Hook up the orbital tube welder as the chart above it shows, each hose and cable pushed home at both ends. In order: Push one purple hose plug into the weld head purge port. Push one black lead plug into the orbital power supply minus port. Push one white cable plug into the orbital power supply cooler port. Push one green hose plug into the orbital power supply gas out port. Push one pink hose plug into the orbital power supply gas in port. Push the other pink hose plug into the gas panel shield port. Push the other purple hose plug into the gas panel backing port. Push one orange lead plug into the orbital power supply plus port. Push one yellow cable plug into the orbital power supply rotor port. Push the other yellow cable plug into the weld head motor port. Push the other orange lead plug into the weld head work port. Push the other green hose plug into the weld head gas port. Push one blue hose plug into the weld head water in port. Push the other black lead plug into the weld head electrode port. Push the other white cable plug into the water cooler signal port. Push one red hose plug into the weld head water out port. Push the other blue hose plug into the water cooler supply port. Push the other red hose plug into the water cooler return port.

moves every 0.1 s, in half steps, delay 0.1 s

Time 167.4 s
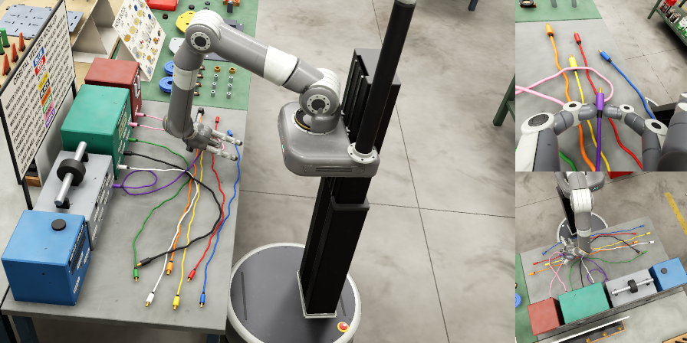C543 R488862673537575555589486458007t500482657i530626656m500512660r470626655e481714624

R568500516
R566502520
R564502528
R560500536e502500514
R552500544e502504522
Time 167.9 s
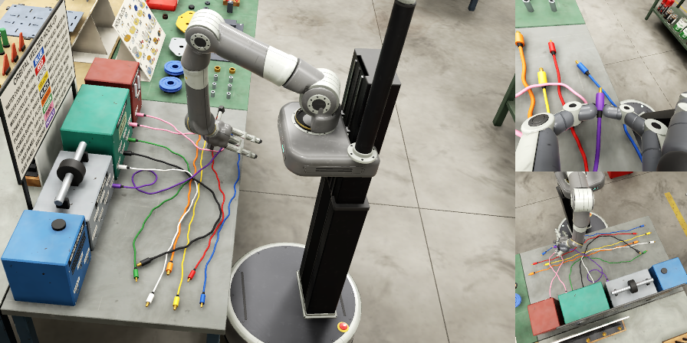C543 R506862679538575555589486457007t500482657i530626656m500512660r470626655e482713623

R542502554
R528502562
R516502566
R504500568
R494500568
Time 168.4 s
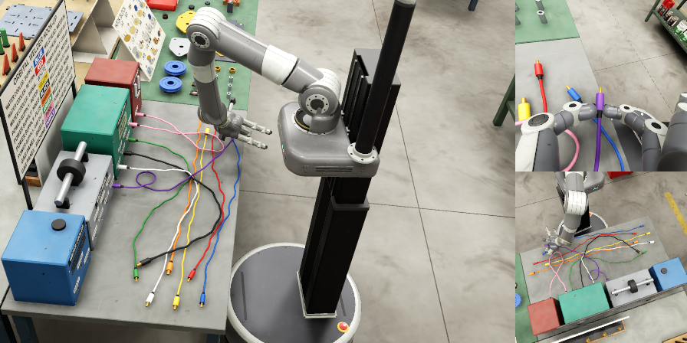C543 R515863696538575555589486457007t500482657i530626656m500512660r470626655e482716631

R488500560
R486500550
R488498536
R492498522
R494500510
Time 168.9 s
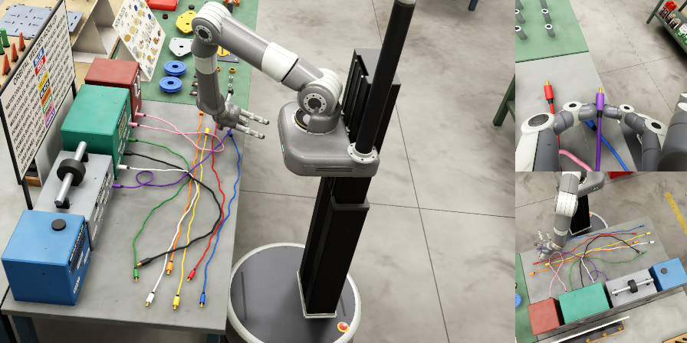C543 R512863710538575555589486457007t500482657i530626656m500512660r470626655e485717642

hold
hold
hold
R498496514
R492494534
